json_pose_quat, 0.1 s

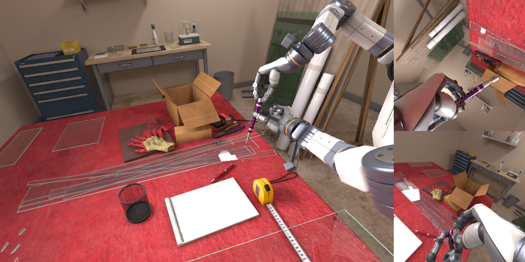R 441 81 290, 17 29 -94, 90 -43 3, 9, tips 15 33 125, 24 57 126, 7 58 125, -10 40 66, -21 39 60. L 443 101 234, 98 -17 13, 12 94 33, 10, tips 14 -34 124, 24 -59 125, 6 -60 125, -10 -43 56, -22 -42 51. Camera 265 737 579, 48 -70 -53, -85 -51 -9
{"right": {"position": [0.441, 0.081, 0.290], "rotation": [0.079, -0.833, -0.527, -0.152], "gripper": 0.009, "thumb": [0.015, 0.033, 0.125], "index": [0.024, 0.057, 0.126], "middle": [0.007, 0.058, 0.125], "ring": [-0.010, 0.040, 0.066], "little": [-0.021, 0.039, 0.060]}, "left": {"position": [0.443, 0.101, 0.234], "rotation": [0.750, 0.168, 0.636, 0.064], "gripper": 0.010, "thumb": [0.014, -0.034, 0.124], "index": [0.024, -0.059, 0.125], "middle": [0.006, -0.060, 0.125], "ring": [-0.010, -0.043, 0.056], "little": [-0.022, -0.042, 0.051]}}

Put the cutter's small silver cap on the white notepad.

{"right": {"rotation": [0.043, -0.696, -0.698, -0.164], "gripper": 0.000, "thumb": [0.016, 0.045, 0.121], "index": [0.023, 0.053, 0.124], "middle": [0.006, 0.055, 0.124], "ring": [-0.010, 0.040, 0.063], "little": [-0.021, 0.039, 0.057]}, "left": {"position": [0.443, 0.101, 0.235], "rotation": [0.751, 0.167, 0.636, 0.064], "gripper": 0.000, "thumb": [0.015, -0.050, 0.119], "index": [0.022, -0.051, 0.123], "middle": [0.006, -0.052, 0.122], "ring": [-0.011, -0.043, 0.056]}}
